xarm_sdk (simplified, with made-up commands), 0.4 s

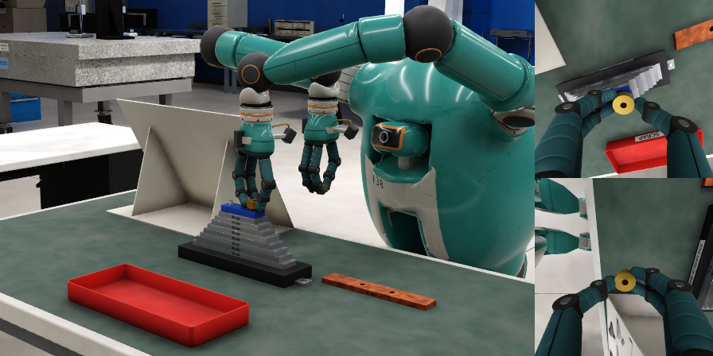R 317 -47 128, -1 0 -100, 97 23 -1, 18, tips 0 -18 145, 12 17 146, -12 17 146. L 528 1 135, 1 -1 -100, 18 98 0, 23, tips 0 22 146, 12 -17 147, -12 -19 147. Base. Camera 1454 1155 499, -62 -75 -21, -77 64 1
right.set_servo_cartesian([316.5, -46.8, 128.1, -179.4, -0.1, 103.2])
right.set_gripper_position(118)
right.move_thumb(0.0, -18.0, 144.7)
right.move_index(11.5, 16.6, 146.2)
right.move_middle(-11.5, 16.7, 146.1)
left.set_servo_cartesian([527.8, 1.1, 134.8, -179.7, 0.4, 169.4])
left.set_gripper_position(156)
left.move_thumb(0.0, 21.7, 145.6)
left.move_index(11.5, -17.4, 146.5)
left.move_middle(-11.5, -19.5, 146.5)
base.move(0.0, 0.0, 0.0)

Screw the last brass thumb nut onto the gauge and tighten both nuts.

right.set_servo_cartesian([316.7, -46.8, 128.1, -179.4, -0.1, 103.2])
right.set_gripper_position(20)
right.move_thumb(0.0, -10.0, 141.7)
right.move_index(11.5, 8.9, 143.5)
right.move_middle(-11.5, 9.9, 144.1)
left.set_servo_cartesian([529.3, 0.8, 133.9, -180.2, 0.5, 118.6])
left.set_gripper_position(2)
left.move_thumb(0.0, -15.6, 124.4)
left.move_index(11.5, 11.6, 131.8)
left.move_middle(-11.5, 9.7, 132.5)
base.move(-0.1, -0.1, 0.0)
